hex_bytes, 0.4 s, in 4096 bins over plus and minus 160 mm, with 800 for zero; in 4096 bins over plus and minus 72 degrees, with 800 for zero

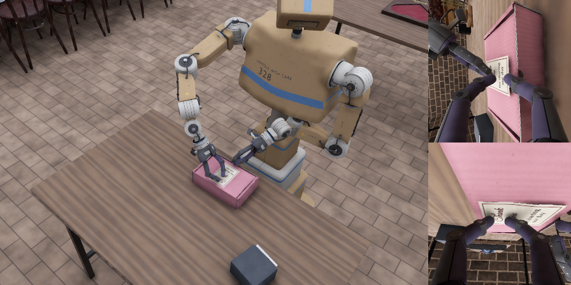R 61 1196 1007, 48 79 -38, 61 1 79, 16, tips 0 -17 146, 0 16 147. L 129 1184 1080, -79 46 -40, 31 87 38, 11, tips 0 15 146, 0 -13 147. Base. Camera 1282, 2 71 71, 100 -3 0

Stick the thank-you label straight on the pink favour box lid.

80D8C67F77F87FB7F1E048008587E38007F47F971E89B59A8CA84E854C3D80087780080077A807800800800
